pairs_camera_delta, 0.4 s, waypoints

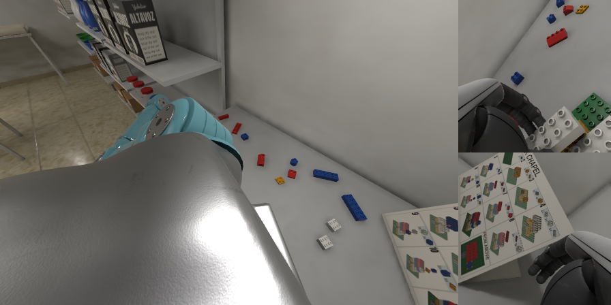R 449 446 68, 0 66 75, 88 -36 32, 51, tips 15 14 124, 21 80 125, 4 79 125. L -158 -56 724, 1 67 74, -95 23 -20, 26, tips 15 -26 124, 24 -66 125, 7 -67 125. Base. Head 78 49. Camera 583, 0 -66 -75

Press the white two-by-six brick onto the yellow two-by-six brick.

R: position x=+0 y=+0 z=+0 grip=+1 thumb thumb_x=+0 thumb_y=-1 thumb_z=+0 index index_x=+0 index_y=+0 index_z=+0 middle middle_x=+0 middle_y=+0 middle_z=+0 | L: position x=+0 y=+2 z=+2 rotation rx=+0.4 ry=-0.7 rz=+0.0 grip=-15 thumb thumb_x=+4 thumb_y=-28 thumb_z=-10 index index_x=-2 index_y=+14 index_z=-4 middle middle_x=-1 middle_y=+13 middle_z=-5 | base forward=+0 left=+0 turn_left=+0.0
